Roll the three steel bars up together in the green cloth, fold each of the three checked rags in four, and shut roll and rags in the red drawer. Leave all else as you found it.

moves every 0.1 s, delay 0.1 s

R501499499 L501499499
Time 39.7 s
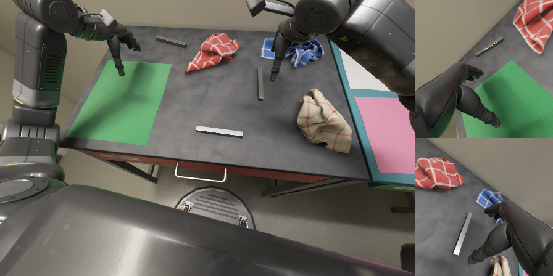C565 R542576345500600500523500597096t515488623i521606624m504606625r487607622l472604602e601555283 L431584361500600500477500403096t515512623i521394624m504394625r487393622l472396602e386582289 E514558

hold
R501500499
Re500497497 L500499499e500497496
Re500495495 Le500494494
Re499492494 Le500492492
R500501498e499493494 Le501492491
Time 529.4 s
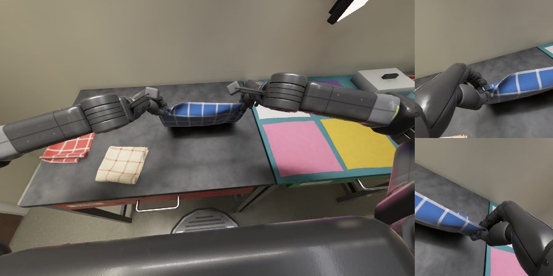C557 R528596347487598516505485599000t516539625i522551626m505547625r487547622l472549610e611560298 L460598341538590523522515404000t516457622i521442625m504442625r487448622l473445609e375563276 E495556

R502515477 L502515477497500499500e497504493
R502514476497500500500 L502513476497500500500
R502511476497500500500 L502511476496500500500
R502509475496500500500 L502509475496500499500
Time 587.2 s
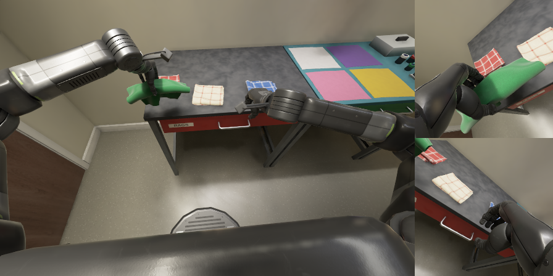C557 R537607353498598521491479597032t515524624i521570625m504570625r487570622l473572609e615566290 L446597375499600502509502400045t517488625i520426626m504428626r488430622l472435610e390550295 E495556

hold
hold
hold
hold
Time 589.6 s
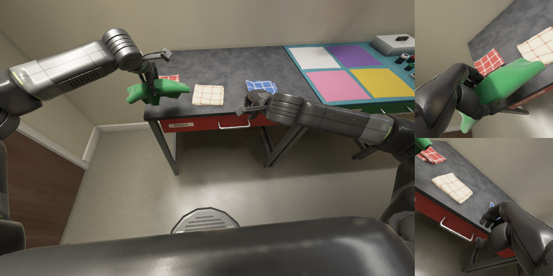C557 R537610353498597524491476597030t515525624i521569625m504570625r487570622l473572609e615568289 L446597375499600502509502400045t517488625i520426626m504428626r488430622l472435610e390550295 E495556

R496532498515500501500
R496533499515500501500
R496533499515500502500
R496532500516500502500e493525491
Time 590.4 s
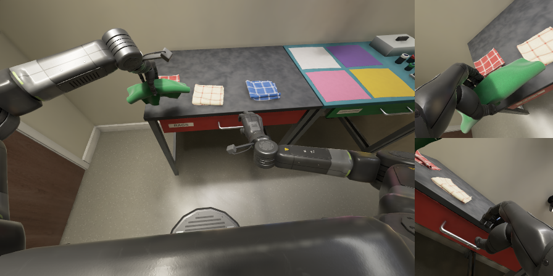C557 R534633355494582557493442581029t515525624i521569625m504569625r487569622l473572609e611586282 L446597375499600502509502400045t517488625i520426626m504428626r488430622l472435610e390550295 E495556

R497530509511499501500
R497529512511499501500e482519502
R498528513510500501500
R499523513509501501500
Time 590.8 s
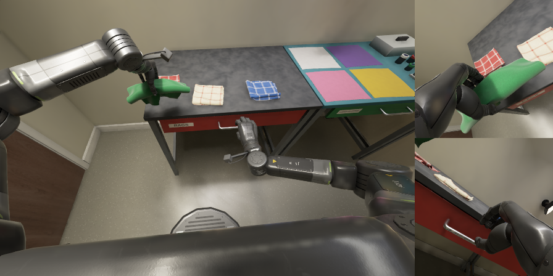C557 R533644359493572569493431572029t515525624i521569625m504569625r487569622l473572609e605595281 L446597375499600502509502400045t517488625i520426626m504428626r488430622l472435610e390550295 E495556

R499518510507501501500
R500513508506500500500
R500507504
hold
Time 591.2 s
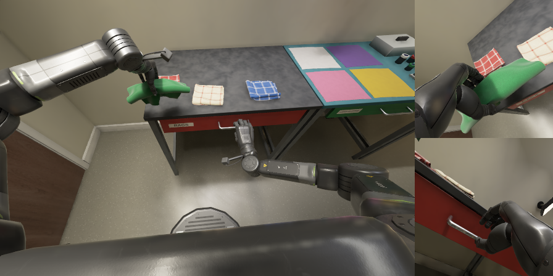C557 R532652363493565576494424565029t515525624i521569625m504569625r487569622l473572609e599600282 L446597375499600502509502400045t517488625i520426626m504428626r488430622l472435610e390550295 E495556

R500499499
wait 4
R501498499
hold
hold
hold
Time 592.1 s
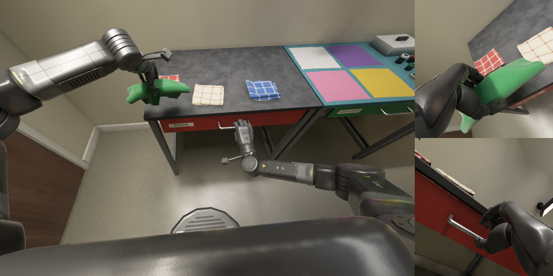C557 R532653364493564576494423564029t515525624i521569625m504569625r487569622l473572609e599601282 L446597375499600502509502400045t517488625i520426626m504428626r488430622l472435610e390550295 E495556

R500502502
R499505506
R499509511
R499512514
R498514515
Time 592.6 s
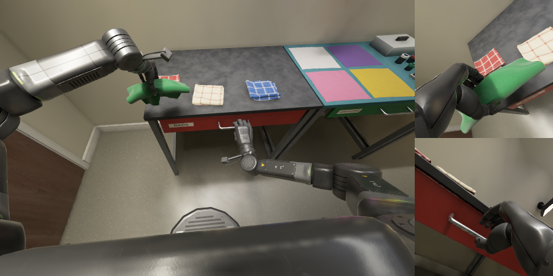C557 R532655366493564576494423564029t515525624i521569625m504569625r487569622l473572609e597602283 L446597375499600502509502400045t517488625i520426626m504428626r488430622l472435610e390550295 E495556

R498513515
R499510512
R500506508
R500503503
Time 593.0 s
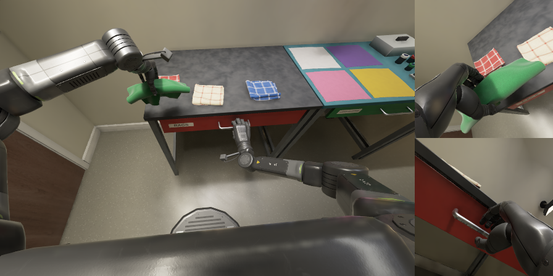C557 R531660372493564576494423564029t515525624i521569625m504569625r487569622l473572609e592604285 L446597375499600502509502400045t517488625i520426626m504428626r488430622l472435610e390550295 E495556

hold
hold
hold
Rt500505500i500495500m500495500r500494500l500495500
hold
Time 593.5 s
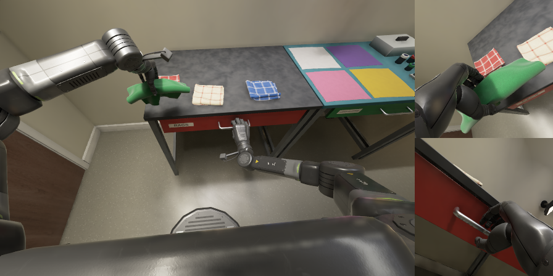C557 R531661373493564576494423564029t515525624i521569625m504569625r487569622l473571609e591604285 L446597375500600502509502400045t517488625i520426626m504428626r488430622l472435610e390550295 E495556

Ri500495500m500495500r500494499l500495500
Rt500504500i500495500m500495500r500494499l500495500
Rt500504500i500495500m500495500r500494500l500495500
Rt500504500i500495500m500495500l500495500
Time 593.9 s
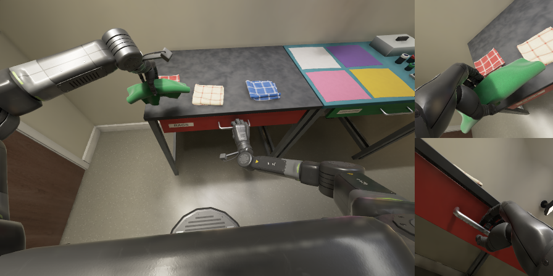C557 R531661373493564576494423564017t515531624i521562625m504562625r487561621l472565609e591604285 L446597375500600502509502400045t517488625i520426626m504428626r488430622l472435610e390550295 E495556

Rt500504500i500495500m500495500r500495500l500495500
Rt500504500i500495500m500495500r501500499l500496500
Rt500504500i500494500m500495500l500495500
Rt500505500i500494500m500494500l500495500
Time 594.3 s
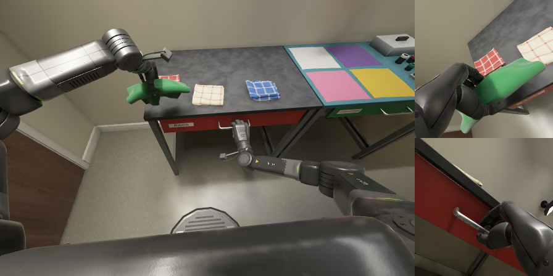C557 R531661373493564576494423564006t515536624i521557626m504557626r487559622l472559609e591604285 L446597375500600502509502400045t517488625i520426626m504428626r488430622l472435610e390550295 E495556

Rt500505500i500499500m500500499l500495500
Rt500506498i499494498m501497499l500494500
Rt502520491i499486494m501494496r500499500l501499500
Rt504532484i498479491m501489495r500497499l501497499
R500499498500500501500t505535480i498478489m501489494r500496499l502496499
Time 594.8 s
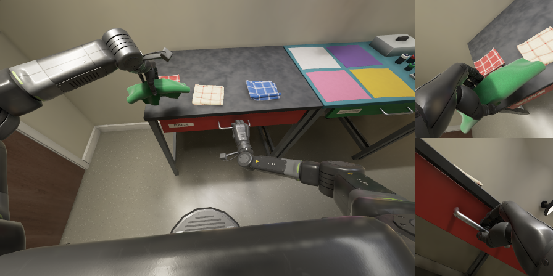C557 R531661373493564576493423564002t515538624i521555626m504555626r488559621l472555610e591604285 L446597375500600502509502400045t517488625i520426626m504428626r488430622l472435610e390550295 E495556

Rt504534482l501497499
Rl501497499
R500498498m500491496r500497499l501496499
Ri498480491l501497499
hold
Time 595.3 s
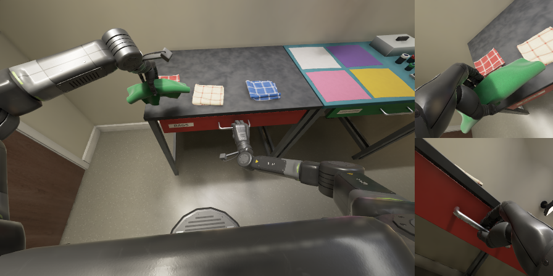C557 R532661373494564576493423564000t515540624i521553625m505552625r487557621l472555609e590604285 L446597375500600502509502400045t517488625i520426626m504428626r488430622l472435610e390550294 E495556

R500498496
R501498494
R501498491
R501498489
R501498488e504498498
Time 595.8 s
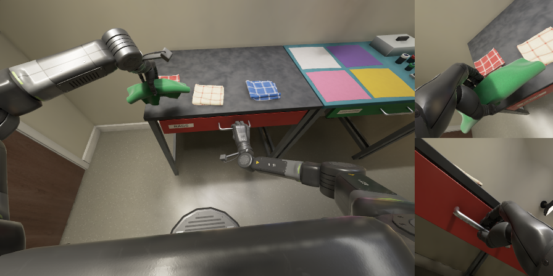C557 R532661372493564576493423564000t515540624i522553626m505552625r487557621l472555609e591604284 L446597375500600502509502400045t517488625i520426626m504428626r488430622l472435610e390550294 E495556

R501498488
R501498490
R501498493
hold
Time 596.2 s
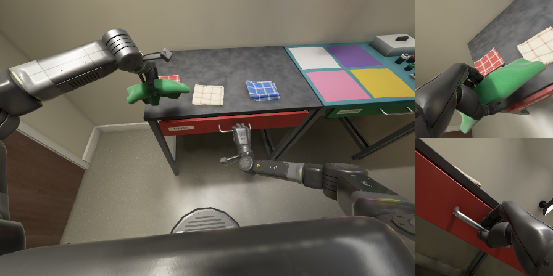C557 R532661368493564576493423564000t515540624i522553626m505552625r487557621l472555609e592604283 L446597375500600502509502400045t517488625i520426626m504428626r488430622l472435610e390550294 E495556

R500498497
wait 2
R501498493
R501498487
R502498480
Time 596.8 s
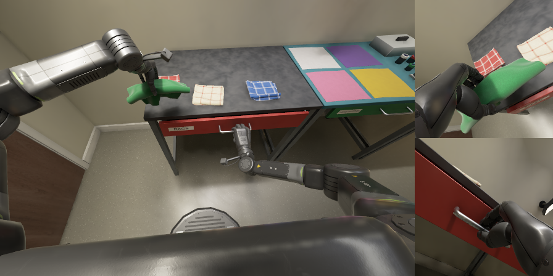C557 R532661367493564576493423564000t515540624i522553626m505552625r487557621l472555609e593604283 L446597375500600502509502400045t517488625i520426626m504428626r488430622l472435610e390550294 E495556

R502498475
R502498473
R502498472
R502498473e509499491
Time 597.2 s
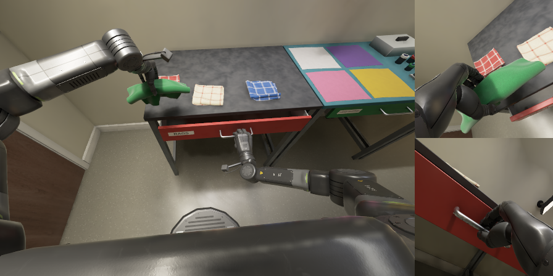C557 R533661359494564576493423564000t515540624i522553626m505552625r487557621l472555609e596605279 L446597375500600502509502400045t517488625i520426626m504428626r488430622l472435610e390550294 E495556

R502498473t505534482m500493496r501496499l502496499e509499492
R502498474e508499492
R502498474
R502498473
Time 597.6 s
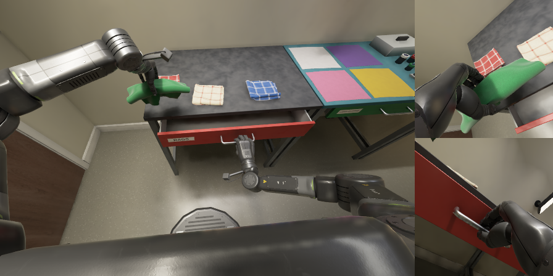C557 R534661350493564576493423564000t515540624i522553626m505552625r488557621l473555609e599604276 L446597375499600502509502400045t517488625i520426626m504428626r488430622l472435610e390550294 E495556

R502498472
R502498472
R502498473
R502498474
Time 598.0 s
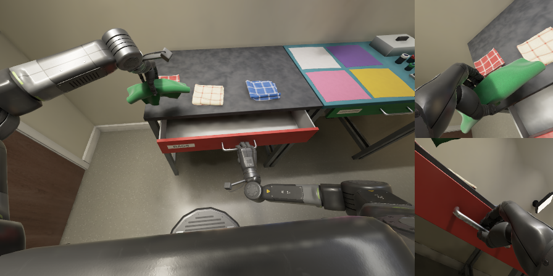C557 R535661340493564576493423564000t516539624i522553626m505552625r488557621l473554609e602604272 L446597375499600502509502400045t517488625i520426626m504428626r488430622l472435610e390550294 E495556

R502498474
R502498473e505499492
R502498473
R502498473
